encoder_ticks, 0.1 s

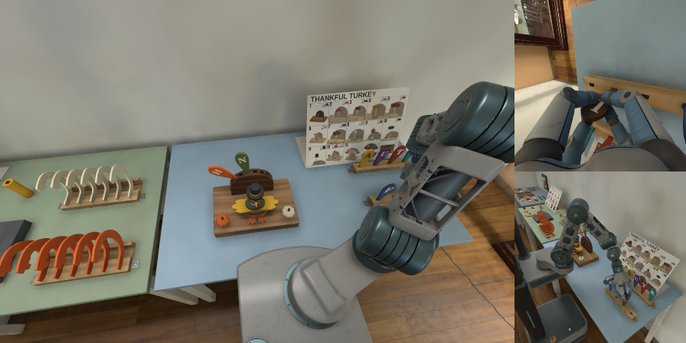R joints 68 -31 15 131 24 13 -93, 336 -484 99, 1 -50 -86, 70 62 -36, 17, tips 0 -17 158, 16 0 158, 0 19 158, -17 0 158. Torso joints 579. Base. Head -7 54. Camera 12 153 742, 58 -8 -81, -13 -99 0
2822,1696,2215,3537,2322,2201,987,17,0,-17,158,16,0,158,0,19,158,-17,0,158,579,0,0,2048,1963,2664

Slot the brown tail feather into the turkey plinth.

2822,1697,2216,3537,2322,2201,987,1,0,-13,155,9,0,154,0,12,155,-9,0,154,579,0,0,2048,1963,2664
